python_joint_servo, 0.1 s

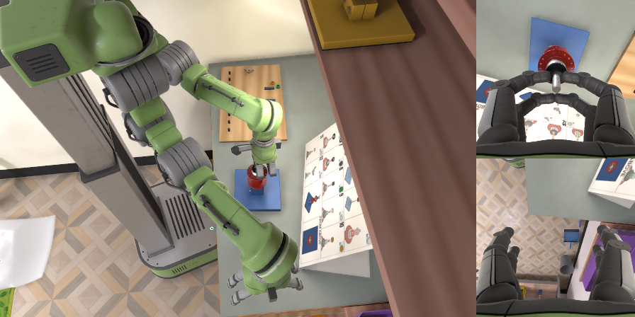R joints 75 -8 90 34 112 157 47, 192 -623 262, 0 0 -100, 98 -18 0, 126, tips 18 -74 147, 18 74 147, -18 74 147, -18 -74 147. L joints -62 23 53 20 40 -118 -2, 342 -284 151, 0 0 -100, 22 97 0, 13, tips 19 15 131, 18 -14 131, -18 -7 128, -18 5 128. Torso joints 781. Base. Camera 110 -768 1062, 16 51 -85, 92 -38 -5
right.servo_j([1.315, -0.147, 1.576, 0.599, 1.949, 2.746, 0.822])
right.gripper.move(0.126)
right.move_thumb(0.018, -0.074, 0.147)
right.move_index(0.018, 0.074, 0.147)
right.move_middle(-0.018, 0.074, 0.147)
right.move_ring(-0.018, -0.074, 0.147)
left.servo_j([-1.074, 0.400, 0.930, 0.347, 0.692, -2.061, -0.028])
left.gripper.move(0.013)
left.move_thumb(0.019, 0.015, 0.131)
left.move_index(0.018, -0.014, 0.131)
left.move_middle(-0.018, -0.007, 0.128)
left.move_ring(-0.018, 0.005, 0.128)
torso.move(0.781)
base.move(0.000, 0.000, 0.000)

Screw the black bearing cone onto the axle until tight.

right.servo_j([1.315, -0.148, 1.578, 0.599, 1.949, 2.747, 0.821])
left.servo_j([-1.089, 0.431, 0.855, 0.408, 0.710, -2.090, -0.511])
left.gripper.move(0.000)
left.move_thumb(0.018, 0.007, 0.126)
left.move_index(0.018, 0.000, 0.124)
left.move_middle(-0.018, -0.002, 0.125)
left.move_ring(-0.018, 0.001, 0.125)
